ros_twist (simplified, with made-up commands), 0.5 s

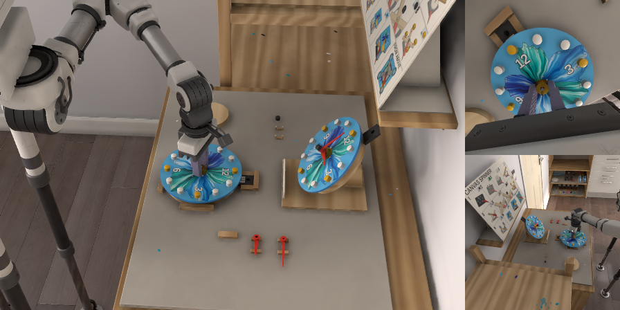R 560 76 58, 1 0 -100, -42 -91 0, 23. Base. Camera 658 -942 1089, -1 72 -70, 100 1 -1

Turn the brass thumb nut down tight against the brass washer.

twist: {linear: {x: 0.000, y: 0.001, z: 0.000}, angular: {x: 0.01, y: 0.01, z: -2.25}}
gripper: {position: 0.000}
cmd_vel: {linear: {x: 0.000, y: 0.000}, angular: {z: 0.000}}
